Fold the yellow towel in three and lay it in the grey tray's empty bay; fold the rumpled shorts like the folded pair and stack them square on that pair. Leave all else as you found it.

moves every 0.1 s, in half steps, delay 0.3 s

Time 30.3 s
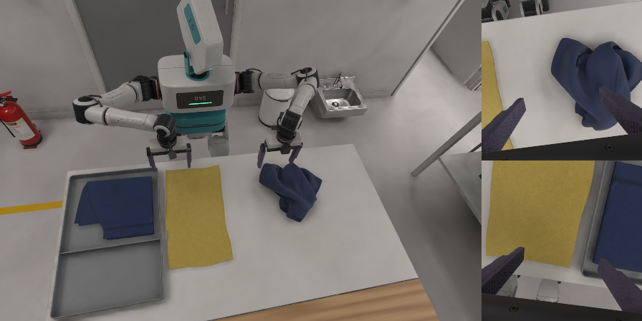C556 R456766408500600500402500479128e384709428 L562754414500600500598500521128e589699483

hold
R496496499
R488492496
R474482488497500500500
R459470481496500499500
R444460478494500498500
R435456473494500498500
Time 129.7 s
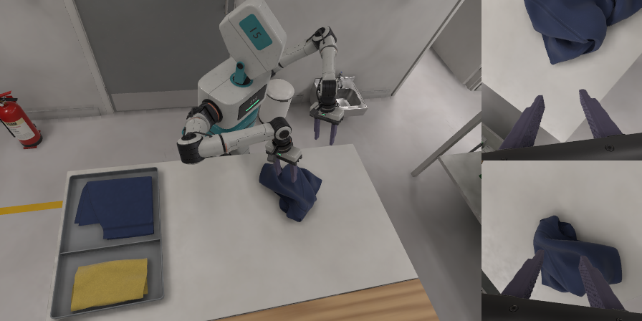C556 R565752394529595486430531564061e473699388 L615752440523595480430530564061e611684528

B500500423
B500500427
B500500431
B500500435
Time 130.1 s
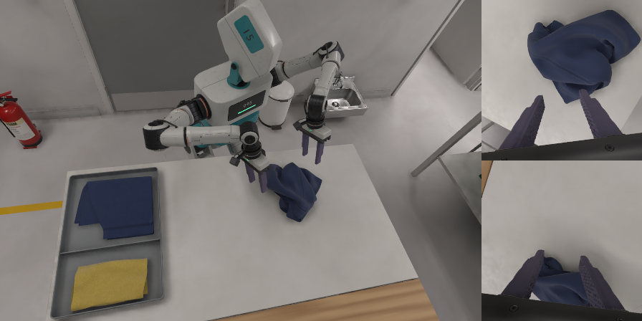C556 R540752384525595480445531577061e452699397 L599752419518595475445530578061e613684509

B500500439
B500500444
R503500500 L502500501 B500500450
B500500457
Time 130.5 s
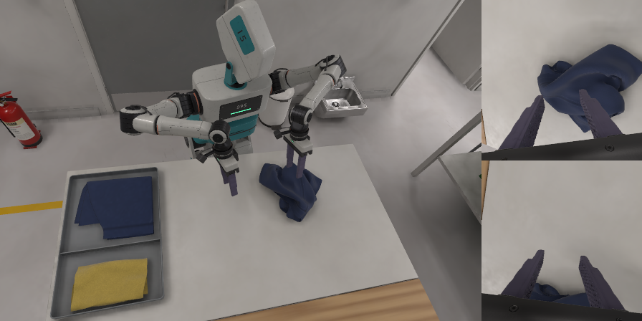C556 R511752380520595475464531588061e425699415 L576752401512595472464531588061e610684482

B500500463
B500500469
B500500476
L502500501 B500500483
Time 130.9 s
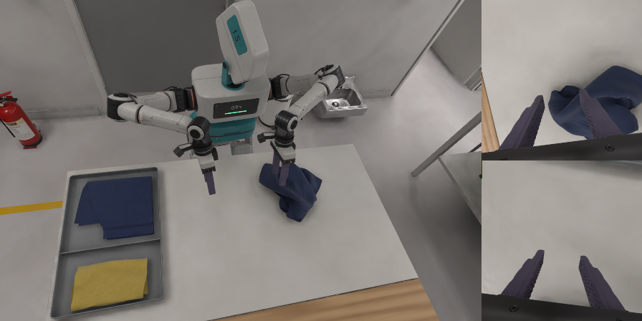C556 R494752381516595472476531592061e413699428 L561752393508595470477531592061e606684469

R503500500 L504500501499498502500 B500500490
hold
R502500501500498500500 L500500500500500500500
R500500500
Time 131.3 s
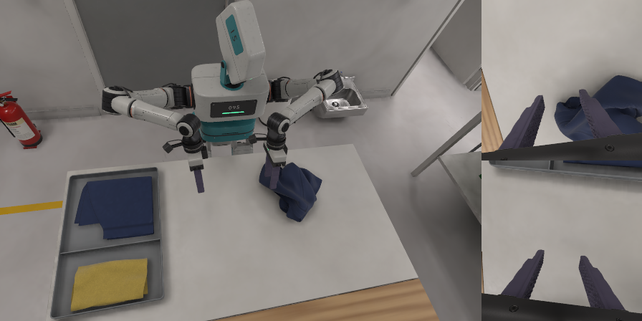C556 R487752382515595471481531593061e409699433 L555752390506595470481531593061e604684464

hold
hold
L503506500502500497503
L505512496506498492512
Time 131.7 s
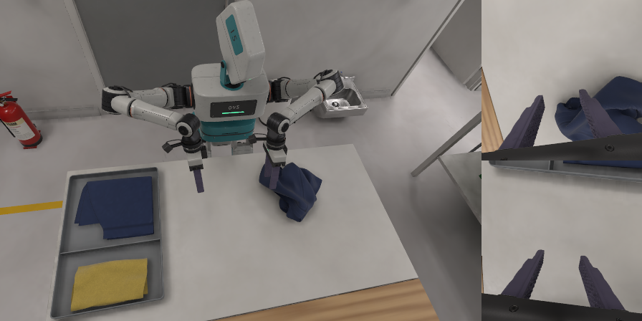C556 R487752382515595472480531593061e409699433 L555752390506595470481531593061e604684464

L510524493513496487500
L516534492518496483516
L520542490523496477500
L524546488525494474512
